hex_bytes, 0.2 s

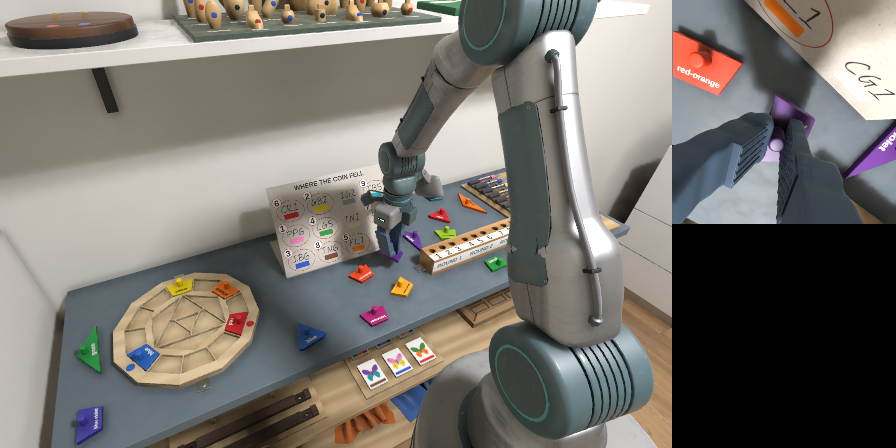R 142 594 703, 2 100 3, 64 -3 77, 11. Base. Camera 1467, 0 59 80, 100 -1 0

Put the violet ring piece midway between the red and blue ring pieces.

88E5FD72480C8046BFE90800800800
